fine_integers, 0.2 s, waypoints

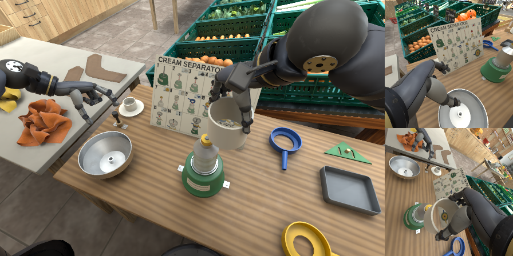R 421 -21 1120, 0 0 -100, 75 66 0, 94, tips 15 -16 121, 21 95 127, 4 92 126, -13 90 122, -28 93 108. L 491 362 991, -25 -53 -81, -90 44 -1, 84, tips 15 3 124, 24 -97 125, 6 -96 125, -10 -40 66, -21 -40 59. Base. Head 9 50. Camera 126 12 1407, 63 10 -77, 15 -99 0
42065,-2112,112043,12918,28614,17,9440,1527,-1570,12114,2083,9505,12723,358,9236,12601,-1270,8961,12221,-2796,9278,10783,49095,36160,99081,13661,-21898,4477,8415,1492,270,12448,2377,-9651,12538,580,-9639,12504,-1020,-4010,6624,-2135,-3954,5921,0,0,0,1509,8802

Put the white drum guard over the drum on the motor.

41247,1434,112030,12919,28615,74,7937,1353,-487,12310,1979,8855,12817,436,7896,12483,-1243,8852,12225,-2784,9388,10773,49066,36132,99122,13659,-21895,4488,8420,1484,313,12418,2381,-9675,12527,584,-9619,12504,-1026,-4000,6619,-2101,-3959,5930,2,0,-3,1527,8802
